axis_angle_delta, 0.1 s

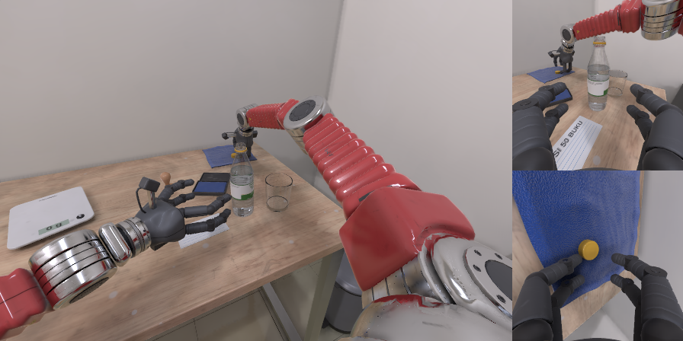R 727 -687 35, 52 -31 -80, 68 -42 60, 42, tips 18 -30 146, 18 28 146, -18 28 147, -18 -29 146. L 443 -286 129, 12 -98 -13, -99 -12 0, 94, tips 18 55 146, 18 -55 147, -18 -55 147, -18 56 147. Camera 116 -70 403, 56 -67 -48, -77 -64 0

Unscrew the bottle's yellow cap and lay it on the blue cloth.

right position: -0.1 0.1 1.6; rotation: -0.44 -0.90 -0.02 0.1; gripper: 5.5; thumb: 0.0 -0.9 0.0; index: 0.0 0.6 0.0; middle: 0.0 0.6 0.0; ring: 0.0 -0.7 0.0
left position: 0.0 0.0 0.0; gripper: 9.5; thumb: 0.0 0.0 0.0; index: 0.0 0.0 0.0; middle: 0.0 0.0 0.0; ring: 0.0 0.0 0.0
